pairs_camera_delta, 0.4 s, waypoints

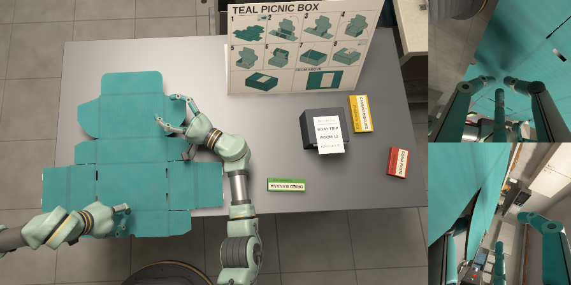R -140 -93 986, -84 -49 22, 1 -42 -91, 71, tips 0 -44 147, 37 22 147, -37 22 147. L -264 211 949, 36 9 93, -86 -35 37, 16, tips 0 17 147, 14 -8 146, -14 -8 146. Base. Camera 1016, 0 -25 -97

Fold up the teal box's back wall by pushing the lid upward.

R: position x=+1 y=+2 z=+2 rotation rx=+2.3 ry=-1.4 rz=+0.0 grip=-15 thumb thumb_x=+0 thumb_y=+4 thumb_z=+0 index index_x=-3 index_y=-1 index_z=+0 middle middle_x=+3 middle_y=-1 middle_z=+0 | L: position x=+39 y=-52 z=+36 rotation rx=+3.6 ry=-4.9 rz=+1.8 grip=+1 thumb thumb_x=+0 thumb_y=+0 thumb_z=+0 index index_x=+0 index_y=+0 index_z=+0 middle middle_x=+0 middle_y=+0 middle_z=+1 | base forward=+0 left=+0 turn_left=+0.0
